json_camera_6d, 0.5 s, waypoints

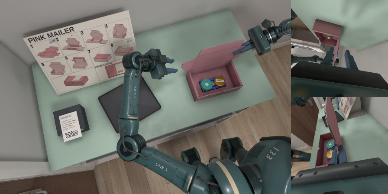R 390 -197 905, -83 37 41, -26 -92 30, 3. L 114 -130 878, 76 -1 66, -27 -92 29, 35. Base. Camera 958, 0 -30 -95
{"right": {"position": [0.390, -0.197, 0.905], "rotation": [-0.491, -0.140, -0.860, -0.263, -0.917, 0.300], "gripper": 0.003}, "left": {"position": [0.114, -0.130, 0.878], "rotation": [-0.598, 0.396, 0.697, -0.269, -0.918, 0.291], "gripper": 0.035}, "base": [0.000, 0.000, 0.000]}

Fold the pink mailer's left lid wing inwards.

{"right": {"position": [0.391, -0.197, 0.906], "rotation": [-0.491, -0.141, -0.860, -0.263, -0.917, 0.301], "gripper": 0.000}, "left": {"position": [0.146, -0.179, 0.897], "rotation": [-0.482, 0.384, 0.788, -0.268, -0.920, 0.285], "gripper": 0.035}, "base": [0.000, 0.000, 0.000]}
